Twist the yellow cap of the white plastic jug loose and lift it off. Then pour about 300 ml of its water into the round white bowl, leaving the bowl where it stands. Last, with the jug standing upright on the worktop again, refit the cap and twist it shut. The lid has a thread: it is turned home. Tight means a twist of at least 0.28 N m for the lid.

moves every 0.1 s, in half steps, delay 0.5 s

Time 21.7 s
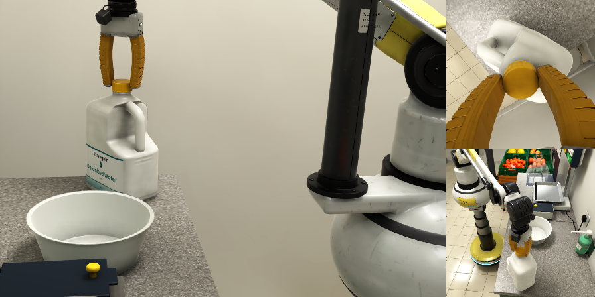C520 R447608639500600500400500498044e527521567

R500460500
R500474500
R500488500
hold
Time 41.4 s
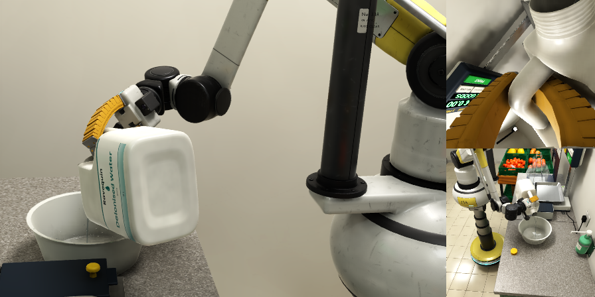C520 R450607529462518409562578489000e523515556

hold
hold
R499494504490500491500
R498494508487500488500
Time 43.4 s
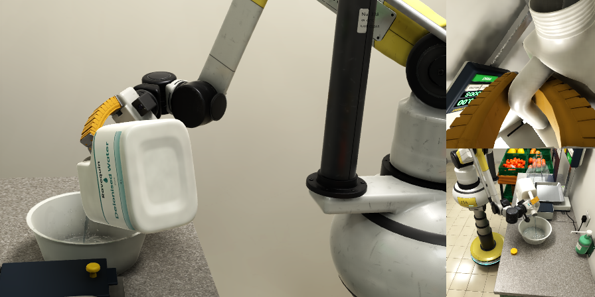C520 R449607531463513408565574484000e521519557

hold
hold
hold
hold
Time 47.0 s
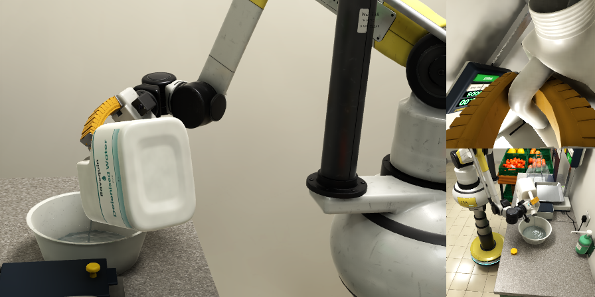C520 R448606531463511408566573482000e521520558

hold
R502496499501500498500
R505498495504500501500
R507498490511500505500
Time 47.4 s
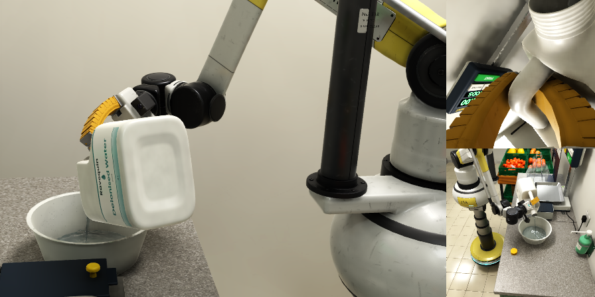C520 R448606532463511408567572482000e521520558

R511498484516500509500
R514498481521500512500
R514496479525500513500
R514492479527500514500
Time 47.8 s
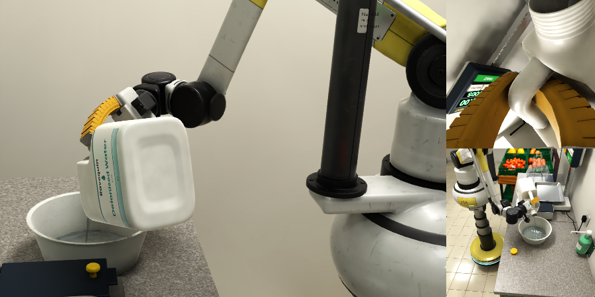C520 R449606531463513408566574484000e522519558

R514486479527500516500
R514470481527500516500
R513450483527498516500
R513434485529498516500
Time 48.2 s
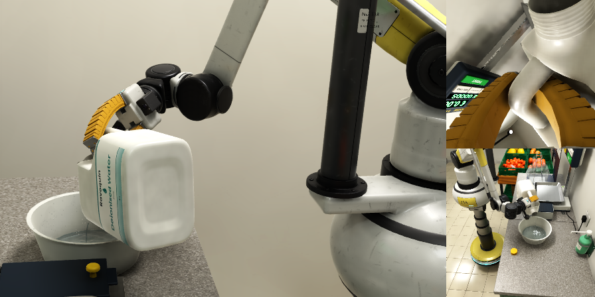C520 R451607528461524411557582497000e524511554

R509428490527500516500
R507430506526500518500
R504438524526500520500
R498452551526500520500
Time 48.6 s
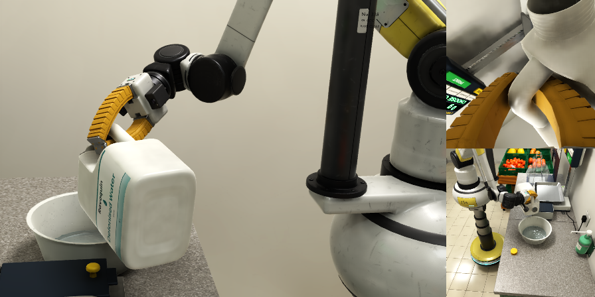C520 R453602524456537418544588516000e531498546

R494462573525500522500
R493468585523498521500
R492466587523498523500
R494466588525498524500
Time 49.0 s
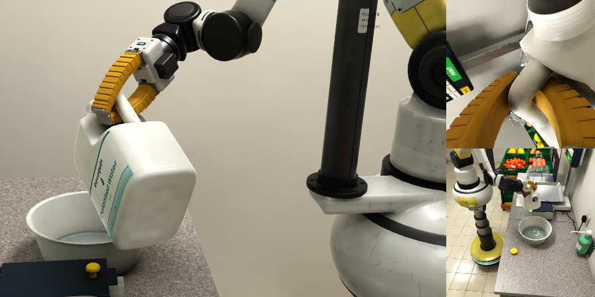C520 R454588525450548428530588537000e545482537

R494466586526498524500
R494470586525500524500
R493470585525500524500
R492478587526500524500
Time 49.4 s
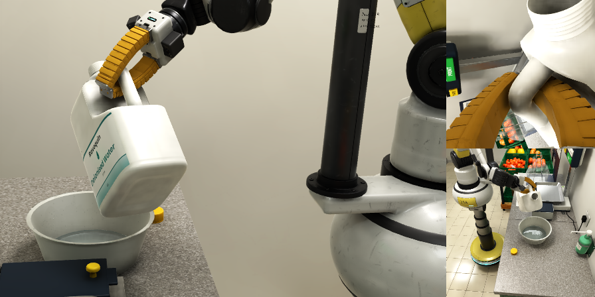C520 R453582541442552437514582555000e553478537

R493486590528498525500
R493500590528498525500
R491512589528500525500
R492528587528500525500
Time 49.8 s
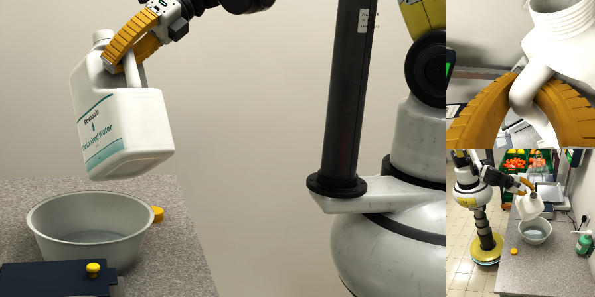C520 R451576558433552447499571571000e557477539

R493542585528500525500
R494554586528500525500
R493560583528500525500
R494560581529500523500
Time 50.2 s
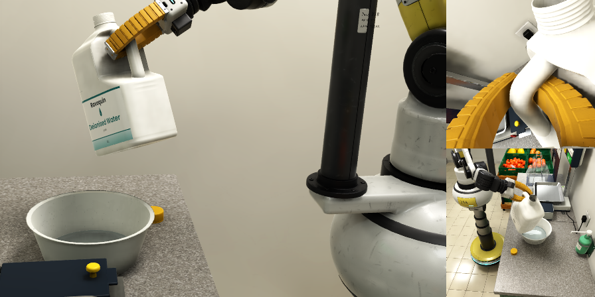C520 R450576577424548456486554583000e557480545

R494560579528498520500
R496560580528498520500
R496562582529500523500
R494560579529500523500
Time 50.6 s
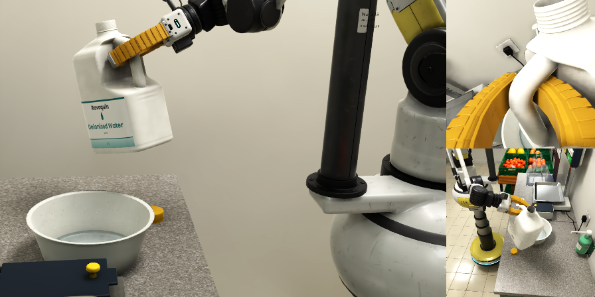C520 R448586595416540464477534591000e551491559

R495560577527500522500
R499560564526500520500
R502560551522500517500
R506554524518500511500
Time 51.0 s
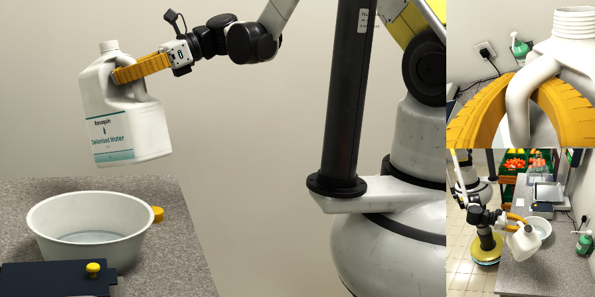C520 R447600611410532469472512595000e547506572

R509548507512500508500
R510542494511502505500
R510538493509500505500
R511532491506496500500
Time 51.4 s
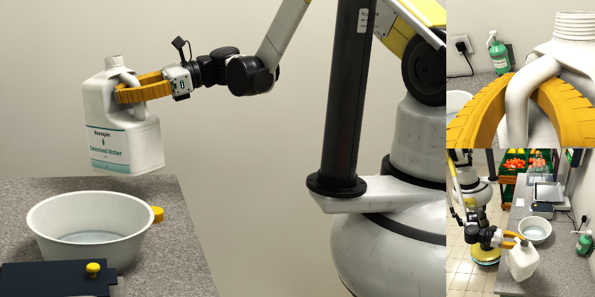C520 R446613625406522473471492595000e545524583

R509528490502492494500
R510518488496488484500
R508512488494484477500
R507510490491484474500
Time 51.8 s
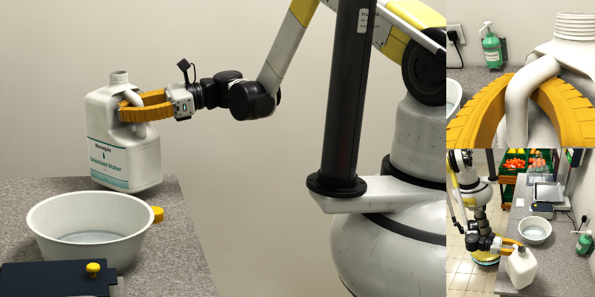C520 R447623625405519475472484595000e544534586

R505510491490484476500
R502506492492488483500
R502504494495492488500
hold
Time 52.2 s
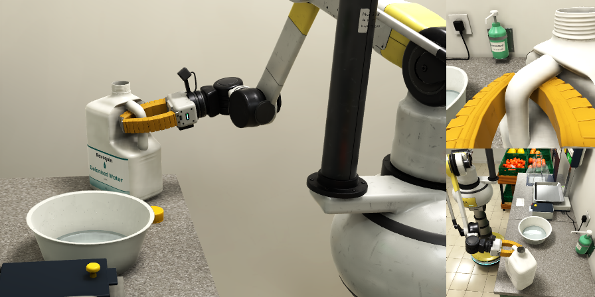C520 R449627623409526467464489593000e544535587

hold
hold
R500498500500500500527
hold
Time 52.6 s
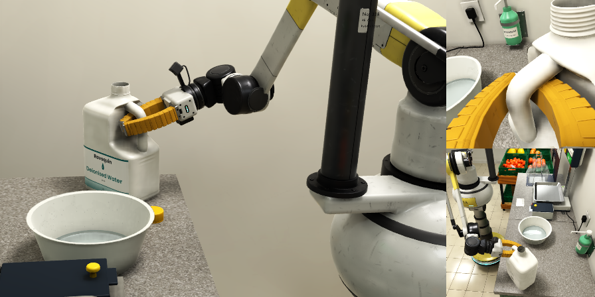C520 R450629622416535458455500590000e543535586

hold
hold
hold
hold
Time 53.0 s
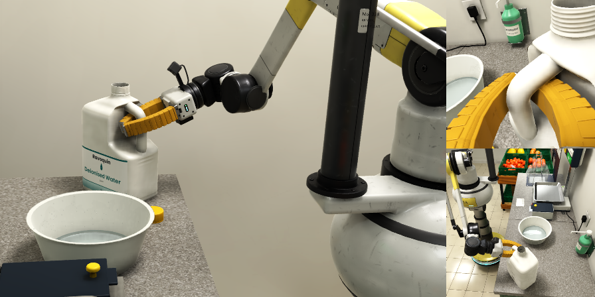C520 R450629622417535458455501589000e543535586

R502500501500498500505
R504502499
R511504499500494500507
R519504497500490500500
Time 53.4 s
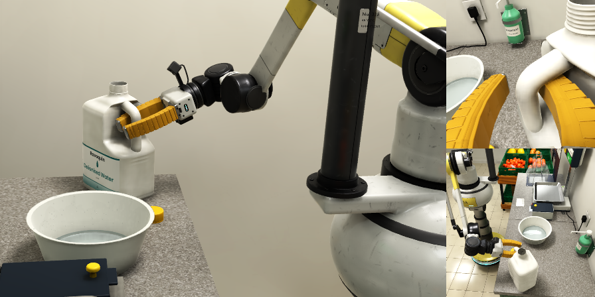C520 R450629622417535458455501589034e543535586

R523504498500488500500
R525504499500488500500
R525500501500490500500
R525496507500494500500
